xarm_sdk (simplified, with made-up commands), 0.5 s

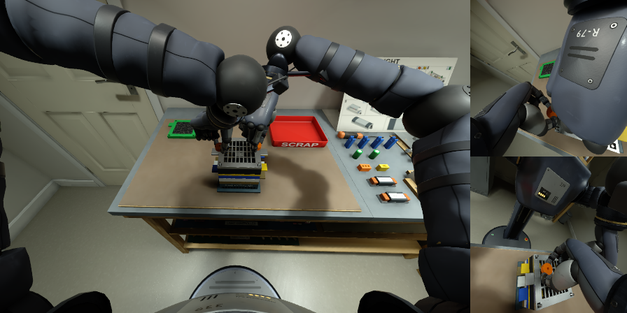R 434 -62 177, 0 0 -100, -85 53 0, 10, tips 14 31 124, 15 66 126, 6 45 65, -10 42 58, -22 41 52. L 428 41 179, 0 0 -100, -82 -57 0, 9, tips 16 -30 124, 16 -64 125, 7 -45 63, -10 -42 56, -22 -42 51. Base. Head 0 48. Camera 129 0 466, 67 0 -74, 0 -100 0
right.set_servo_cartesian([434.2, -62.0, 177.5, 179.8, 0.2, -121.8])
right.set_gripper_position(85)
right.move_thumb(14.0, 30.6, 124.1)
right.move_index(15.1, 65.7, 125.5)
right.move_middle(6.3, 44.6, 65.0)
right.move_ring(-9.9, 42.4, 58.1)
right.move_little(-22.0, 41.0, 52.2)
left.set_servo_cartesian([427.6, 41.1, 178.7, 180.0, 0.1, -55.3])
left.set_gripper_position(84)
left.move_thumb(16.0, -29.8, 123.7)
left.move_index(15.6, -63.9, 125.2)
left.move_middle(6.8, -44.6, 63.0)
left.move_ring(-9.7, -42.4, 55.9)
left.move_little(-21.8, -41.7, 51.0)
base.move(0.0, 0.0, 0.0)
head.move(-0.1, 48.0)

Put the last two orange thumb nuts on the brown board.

right.set_servo_cartesian([510.7, -56.9, 177.1, 179.7, 0.1, -140.1])
right.set_gripper_position(0)
right.move_thumb(16.3, 37.0, 122.4)
right.move_index(15.9, 59.1, 123.9)
right.move_middle(6.3, 44.7, 65.3)
right.move_ring(-10.0, 42.4, 58.2)
right.move_little(-21.1, 41.5, 51.8)
left.set_servo_cartesian([491.1, 44.6, 178.2, 180.0, 0.0, -76.6])
left.set_gripper_position(0)
left.move_thumb(17.3, -42.5, 120.3)
left.move_index(16.9, -52.0, 121.7)
left.move_middle(6.8, -44.2, 63.4)
left.move_ring(-9.9, -41.9, 56.3)
left.move_little(-21.5, -41.4, 51.3)
